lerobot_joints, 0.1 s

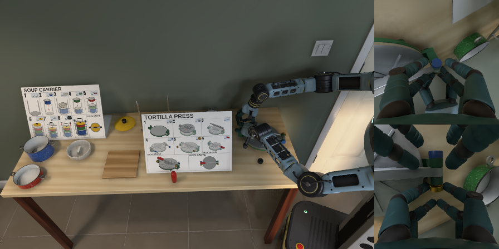R joints 60 20 -65 58 55 -70 23, 639 -139 62, 28 10 -96, 94 18 29, 22, tips 19 -19 129, 19 18 130, -19 7 128, -19 -8 128. L joints 43 8 -51 68 44 -47 -138, 615 -63 79, 47 -55 -69, 88 19 44, 30, tips 18 23 131, 19 -23 131, -19 -23 131, -19 23 131. Torso joints 739. Base. Camera 447 894 1080, 32 -63 -71, -90 -43 -4
{"right_j1.pos": 60.4, "right_j2.pos": 19.8, "right_j3.pos": -64.7, "right_j4.pos": 58.3, "right_j5.pos": 54.7, "right_j6.pos": -70.1, "right_j7.pos": 23.0, "right_grip.pos": 19, "right_thumb_x.pos": 18.6, "right_thumb_y.pos": -19.4, "right_thumb_z.pos": 129.3, "right_index_x.pos": 18.6, "right_index_y.pos": 18.4, "right_index_z.pos": 129.7, "right_middle_x.pos": -18.6, "right_middle_y.pos": 7.0, "right_middle_z.pos": 128.4, "right_ring_x.pos": -18.6, "right_ring_y.pos": -8.1, "right_ring_z.pos": 128.2, "left_j1.pos": 43.1, "left_j2.pos": 7.6, "left_j3.pos": -51.4, "left_j4.pos": 67.9, "left_j5.pos": 44.1, "left_j6.pos": -46.8, "left_j7.pos": -138.4, "left_grip.pos": 27, "left_thumb_x.pos": 18.2, "left_thumb_y.pos": 23.0, "left_thumb_z.pos": 131.3, "left_index_x.pos": 18.6, "left_index_y.pos": -23.2, "left_index_z.pos": 131.4, "left_middle_x.pos": -18.6, "left_middle_y.pos": -23.3, "left_middle_z.pos": 131.0, "left_ring_x.pos": -18.6, "left_ring_y.pos": 23.2, "left_ring_z.pos": 131.2, "t1.pos": 739.0, "forward.pos": 0.0, "left.pos": 0.0, "turn_left.pos": 0.0}

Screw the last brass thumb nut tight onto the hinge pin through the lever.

{"right_j1.pos": 60.4, "right_j2.pos": 19.9, "right_j3.pos": -64.7, "right_j4.pos": 58.5, "right_j5.pos": 54.7, "right_j6.pos": -70.1, "right_j7.pos": 23.1, "right_grip.pos": 6, "right_thumb_x.pos": 18.6, "right_thumb_y.pos": -18.7, "right_thumb_z.pos": 128.9, "right_index_x.pos": 18.6, "right_index_y.pos": 13.5, "right_index_z.pos": 127.8, "right_middle_x.pos": -18.6, "right_middle_y.pos": 6.2, "right_middle_z.pos": 127.8, "right_ring_x.pos": -18.6, "right_ring_y.pos": -7.4, "right_ring_z.pos": 127.7, "left_j1.pos": 43.3, "left_j2.pos": 6.5, "left_j3.pos": -47.9, "left_j4.pos": 62.1, "left_j5.pos": 60.5, "left_j6.pos": -43.8, "left_j7.pos": -152.3, "left_grip.pos": 27, "left_thumb_x.pos": 18.2, "left_thumb_y.pos": 23.0, "left_thumb_z.pos": 131.3, "left_index_x.pos": 18.6, "left_index_y.pos": -23.3, "left_index_z.pos": 131.4, "left_middle_x.pos": -18.6, "left_middle_y.pos": -22.6, "left_middle_z.pos": 131.1, "left_ring_x.pos": -18.6, "left_ring_y.pos": 23.0, "left_ring_z.pos": 131.2, "t1.pos": 739.0, "forward.pos": 0.0, "left.pos": 0.1, "turn_left.pos": 0.0}
